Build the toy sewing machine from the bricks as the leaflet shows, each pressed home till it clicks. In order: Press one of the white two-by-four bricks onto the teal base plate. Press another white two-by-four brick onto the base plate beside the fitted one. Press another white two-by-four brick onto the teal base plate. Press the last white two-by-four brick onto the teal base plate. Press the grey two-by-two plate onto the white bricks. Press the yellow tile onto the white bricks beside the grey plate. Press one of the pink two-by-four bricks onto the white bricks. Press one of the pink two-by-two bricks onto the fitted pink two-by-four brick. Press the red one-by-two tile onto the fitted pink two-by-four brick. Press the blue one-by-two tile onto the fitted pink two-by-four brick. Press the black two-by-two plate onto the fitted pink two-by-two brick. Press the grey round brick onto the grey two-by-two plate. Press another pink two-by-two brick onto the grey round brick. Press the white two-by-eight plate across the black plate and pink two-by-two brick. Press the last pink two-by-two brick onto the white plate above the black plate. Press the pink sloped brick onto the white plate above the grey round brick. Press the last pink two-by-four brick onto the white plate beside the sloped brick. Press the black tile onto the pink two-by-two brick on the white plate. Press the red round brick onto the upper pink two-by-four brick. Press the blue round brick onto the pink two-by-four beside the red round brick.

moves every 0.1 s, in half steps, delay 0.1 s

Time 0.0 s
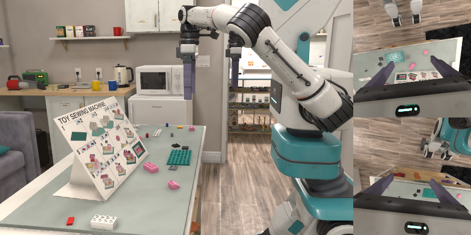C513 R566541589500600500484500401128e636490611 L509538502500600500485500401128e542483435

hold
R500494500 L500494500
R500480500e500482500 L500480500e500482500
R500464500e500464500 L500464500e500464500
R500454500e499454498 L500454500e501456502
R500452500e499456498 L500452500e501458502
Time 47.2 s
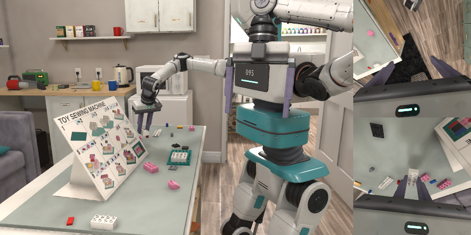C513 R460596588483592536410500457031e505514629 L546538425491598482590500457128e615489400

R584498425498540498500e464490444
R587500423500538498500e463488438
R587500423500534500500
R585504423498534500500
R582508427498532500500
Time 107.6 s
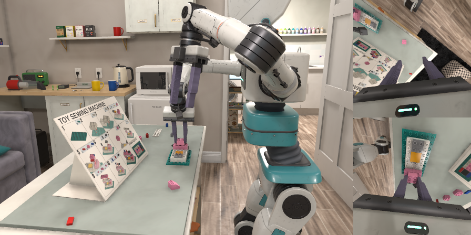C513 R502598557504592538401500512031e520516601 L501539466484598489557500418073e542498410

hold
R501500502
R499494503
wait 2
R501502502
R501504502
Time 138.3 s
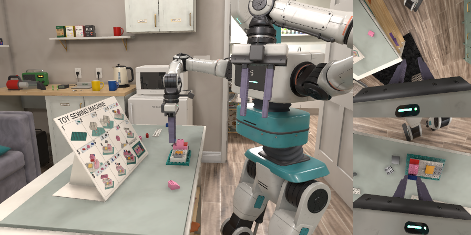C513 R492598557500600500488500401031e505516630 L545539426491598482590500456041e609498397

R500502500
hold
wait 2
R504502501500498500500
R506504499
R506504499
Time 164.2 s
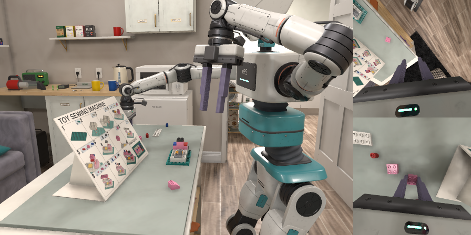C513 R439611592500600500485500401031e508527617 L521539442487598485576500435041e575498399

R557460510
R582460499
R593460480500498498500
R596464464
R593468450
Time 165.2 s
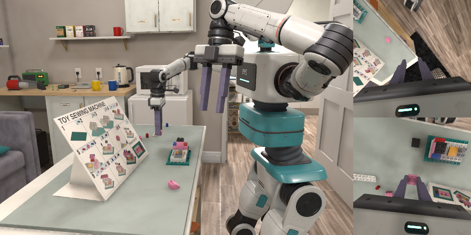C513 R480593574499600500486500401031e519512636 L521539443487598485576500435041e575498399

R571484415
R565486412
R556492406
R546498403498498498500e465484422
R528504404e467492416
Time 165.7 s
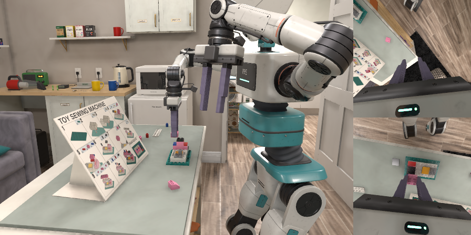C513 R499590547500600500487500401031e511508620 L521539442487598485576500435041e575498399

R509512413500498500500
R494520438
R486524463
R489522483
R496518496
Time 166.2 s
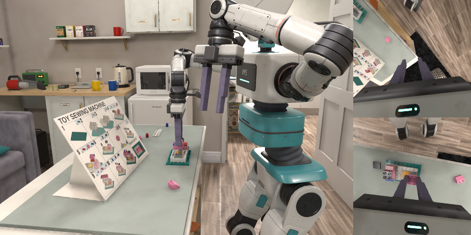C513 R498595532500600501488501401031e505511605 L521539442487598485576500435041e575498399

hold
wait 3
R500500500
hold
hold
R500504500498500500500
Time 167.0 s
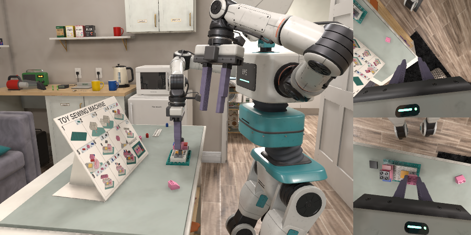C513 R498596532500600500488500401031e505511605 L521539442487598485576500435041e575498399

R500506500
R500506500
R500504500
R500506500
R500508500
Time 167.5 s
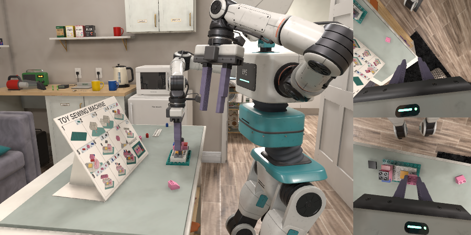C513 R498598532500600499488499401031e505512605 L521539442487598485576500435041e575498399

R500510500
R500510500
R500508500
hold
R500504500
R500502500
R500500500
hold
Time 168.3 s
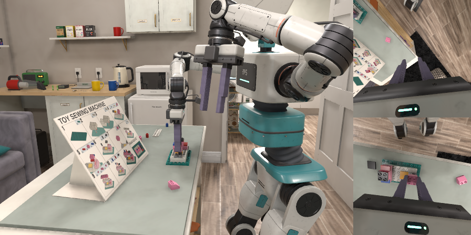C513 R498599532500600500488500401031e505513605 L521539442487598485576500435041e575498399

hold
R500500500500500500510
hold
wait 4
R500488500
R500466500
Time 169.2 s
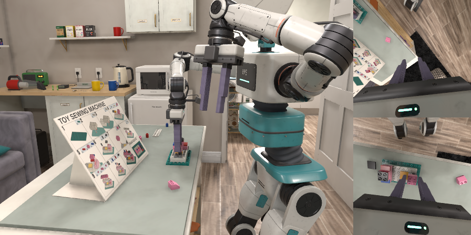C513 R498599532500600500488500401041e505512605 L521539442487598485576500435041e575498399

R495454518500506500508
R485458553500516500500
R479476581500524500500
R474492596500528500500e533492584
R472504602500530500500e539498586
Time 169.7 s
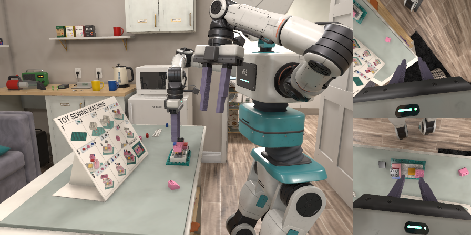C513 R494590548500600499472499404049e511508620 L521539443487598485576500435041e575498399

R471510604500530500500
R471514604502532500500
R472514602502536498500
R472514602502538500500
R472516604502538500500
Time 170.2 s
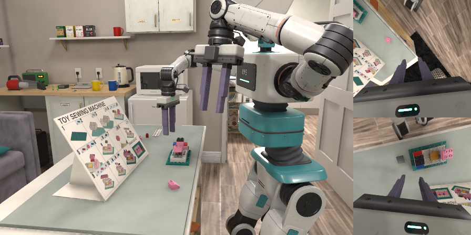C513 R487592573500600499446499416049e523512641 L521539442487598485576501435041e575498399

R472518602500538500500e547510549
R470518602500540500500
R470516602502542500500
R472520602502540500500
R472520602502540500500
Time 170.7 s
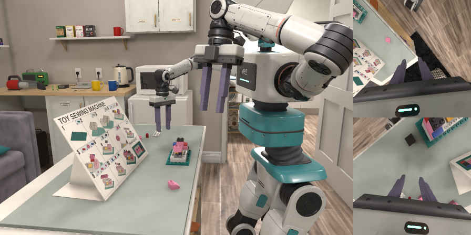C513 R479598604500600499417500444049e535516652 L521539442487598485576501435041e575498399

R472518602502540500500
R472518596502538500500
R475518586500538502500e515502509
R479514573500536502500
R484510557502534502500
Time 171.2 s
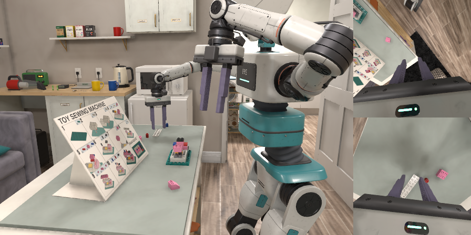C513 R472603629500600499403500478049e540518656 L521539442487598485576500435041e575498399

R488508539502532500500
R493506522502530500500
R497502510500530500500
R498500504500528500500
R498500502500522500500
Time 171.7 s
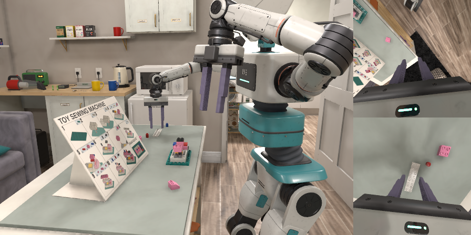C513 R470604634500600500400500504049e540519656 L521539442487598485576500435041e575498399

hold
hold
hold
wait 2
R500520500
R502540500
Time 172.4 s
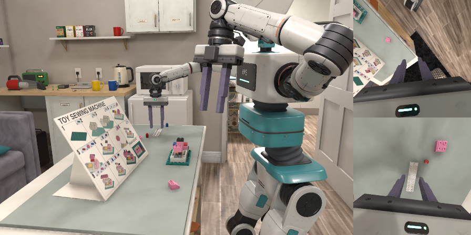C513 R470605635500600500401500511049e540520655 L521539442487598485576500435041e575498399

R502540500
R500528500
R500516500
R500508500
hold
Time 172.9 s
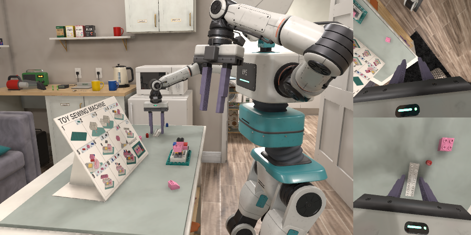C513 R470612635500600500401500511049e539521655 L521539442487598485576500435041e575498399

hold
R500500500500500500460
R500500500500500500460
R500500500500500500460
hold
R500500500500500500469
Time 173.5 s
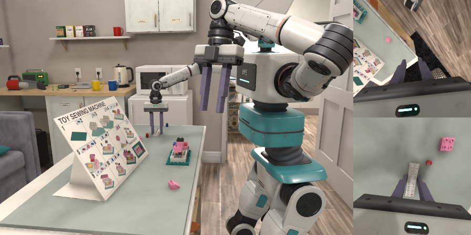C513 R470612635500600500401500511031e539521655 L521539442487598485576500435041e575498399

hold
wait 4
R503478492
R509458477
R517450449
R523454422
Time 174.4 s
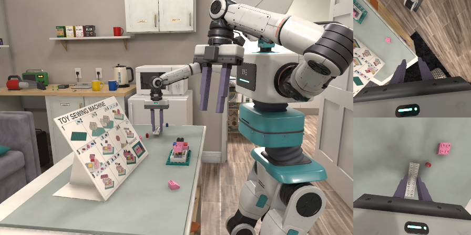C513 R473604627500600500401500511031e540520656 L521539443487598485576500435041e575498399

R528458406e487480491
R532464400e485478489
R534468398e477484483
R534470398e471484478
R532472398e464478470
